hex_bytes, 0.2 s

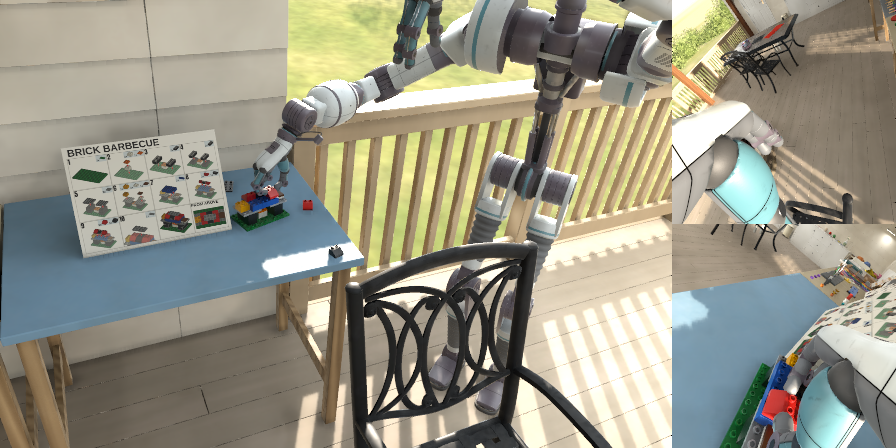R -144 940 1562, -3 100 -2, -77 -3 -64, 14, tips 24 33 134, 26 79 136, 9 56 78. L 179 326 1098, 0 100 0, 54 0 84, 119, tips 21 14 152, 30 -130 154, 6 -130 154. Base. Camera 1803, 4 56 83, 100 -7 0

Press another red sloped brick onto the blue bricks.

8037FA847800800800FFF800800800800800800800800800800800800800800800000800800800800800800800800800800800800
